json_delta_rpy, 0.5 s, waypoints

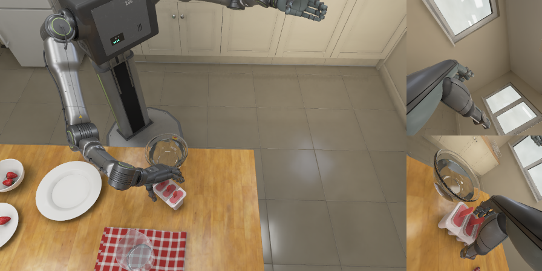R 750 -305 95, 30 3 -95, -9 100 0, 98, tips 18 -3 148, 25 113 149, 5 114 149, -15 114 145, -33 116 126. L 734 456 523, 73 -67 17, -67 -74 -7, 114, tips 18 13 147, 25 -124 148, 5 -124 149, -15 -125 145, -33 -123 122. Camera 1194 -516 1138, -41 39 -82, 69 73 0

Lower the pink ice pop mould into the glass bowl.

{"right": {"position": {"x": 3.5, "y": 0.7, "z": -10.8}, "rotation": {"roll": -0.1, "pitch": -0.2, "yaw": 0.0}, "grip": 0.84, "thumb": {"thumb_x": 0.0, "thumb_y": 1.0, "thumb_z": 0.0}, "index": {"index_x": 0.0, "index_y": 1.0, "index_z": 0.0}, "middle": {"middle_x": -0.1, "middle_y": -2.2, "middle_z": 0.0}, "ring": {"ring_x": 0.0, "ring_y": -2.1, "ring_z": 0.0}, "little": {"little_x": 0.5, "little_y": -4.5, "little_z": 2.1}}, "left": {"position": {"x": -0.1, "y": 0.1, "z": 0.0}}}
